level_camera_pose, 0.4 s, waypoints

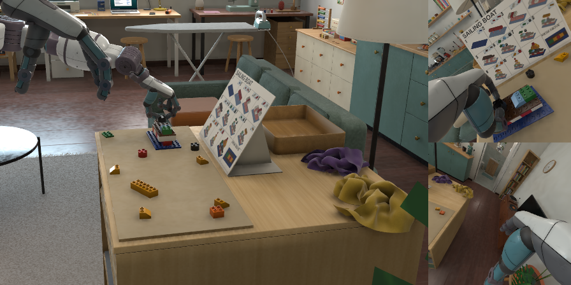R -259 250 953, -1 100 0, 100 1 -1, 119, tips 21 -14 152, 30 130 154, 6 130 155. L -181 646 2007, 0 100 1, -96 1 -29, 13, tips 24 -34 133, 27 -79 136, 9 -56 78. Base. Camera 736, 1 35 94, 100 -2 0
R435563488499600500600501499119t500500500i500500500m500500500 L455661752500600501404501471013t500500500i500500500m500500500 B500500500

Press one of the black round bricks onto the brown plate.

L455666752500600501404500471000t501486494i502515493m500501501
